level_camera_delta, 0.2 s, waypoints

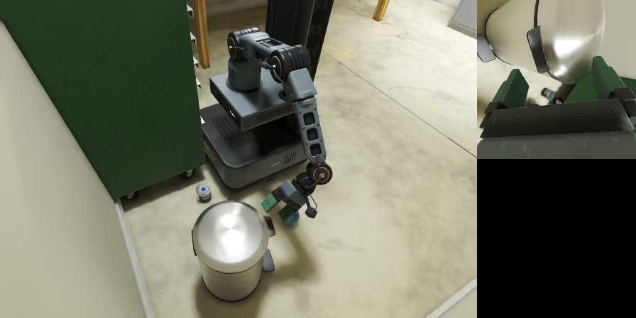R 127 791 460, -69 62 -38, -62 -77 -14, 94. Camera 1198, 1 76 65, 100 -1 0

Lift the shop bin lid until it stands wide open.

R498511488498499506500
